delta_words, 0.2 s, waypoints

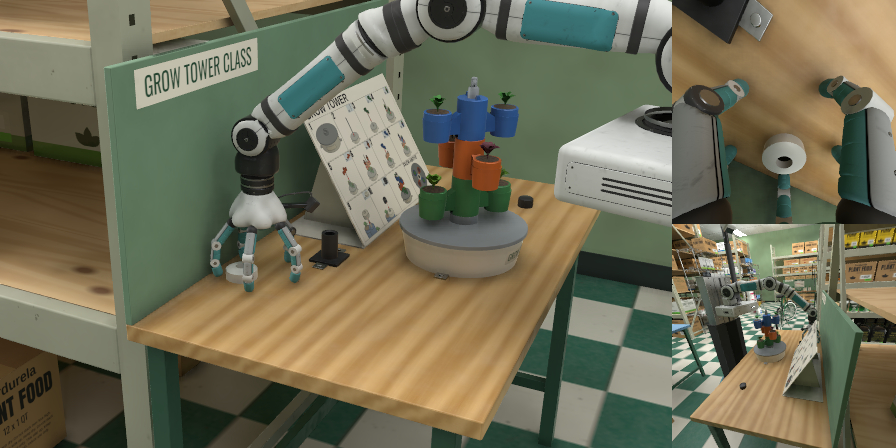R -131 636 1389, 0 100 -1, -70 0 -72, 132, tips 0 -74 147, 70 -22 147, 44 60 147, -43 59 147, -70 -23 147. Base. Camera 655, 1 37 93, 100 -2 0

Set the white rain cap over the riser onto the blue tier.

R right 0 close 9t500507500i495501500m497495500r502497500l505502500 B500500500
